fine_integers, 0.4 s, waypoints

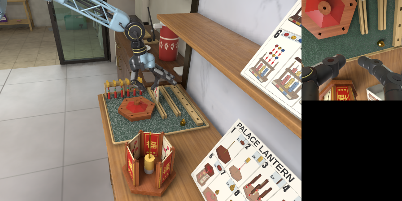R 807 -170 994, 16 -15 -98, 74 -63 22, 22, tips 0 -23 175, 30 123 158, 0 22 178, -30 124 157. Base. Camera 174 -806 1533, 59 57 -57, 71 -70 3
80698,-17027,99378,26666,12249,1159,2192,0,-2331,17543,3034,12329,15833,0,2191,17772,-3034,12424,15724,0,0,0

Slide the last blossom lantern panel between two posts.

94724,-8573,95619,24927,14921,1955,2236,0,-2333,17538,3034,12494,15675,0,2203,17767,-3034,12355,15804,-4,0,-3
